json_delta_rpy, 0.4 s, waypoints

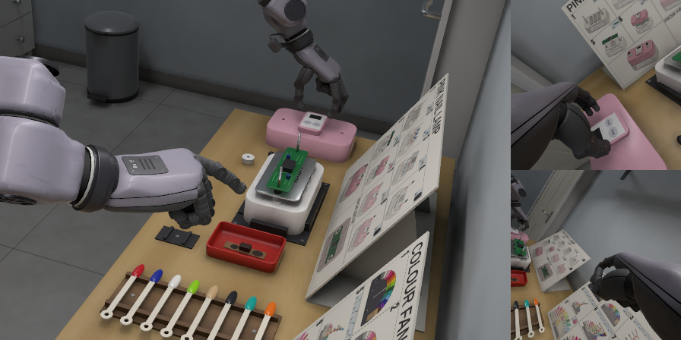R 329 -200 293, 35 33 -88, 64 60 48, 0, tips 32 78 95, 26 110 122, 5 41 64, -11 37 59, -27 36 54. L 319 553 91, 0 -1 -100, -100 0 0, 55, tips 15 -13 124, 24 -83 125, 5 -83 125, -11 -40 66, -27 -38 59. Base. Camera 540 -787 759, -21 82 -53, 95 30 10

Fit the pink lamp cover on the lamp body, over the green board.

{"right": {"position": {"x": -0.2, "y": 0.0, "z": -0.1}, "thumb": {"thumb_x": 0.0, "thumb_y": 0.8, "thumb_z": 0.0}, "index": {"index_x": 0.3, "index_y": 0.1, "index_z": 0.0}, "middle": {"middle_x": 0.0, "middle_y": 0.0, "middle_z": -0.1}, "ring": {"ring_x": 0.1, "ring_y": -0.2, "ring_z": -0.2}, "little": {"little_x": 0.1, "little_y": 0.0, "little_z": -0.1}}, "left": {"position": {"x": -0.2, "y": 0.9, "z": -8.3}, "rotation": {"roll": 0.1, "pitch": 0.1, "yaw": -0.5}, "grip": 0.64, "thumb": {"thumb_x": 0.0, "thumb_y": 4.7, "thumb_z": 0.0}, "index": {"index_x": 0.1, "index_y": -2.2, "index_z": 0.0}, "middle": {"middle_x": 0.0, "middle_y": -2.0, "middle_z": 0.2}, "ring": {"ring_x": 0.0, "ring_y": 0.0, "ring_z": 0.6}, "little": {"little_x": 0.0, "little_y": 0.0, "little_z": -0.2}}, "base": {"forward": 0.0, "left": -0.1, "turn_left": 0.0}}
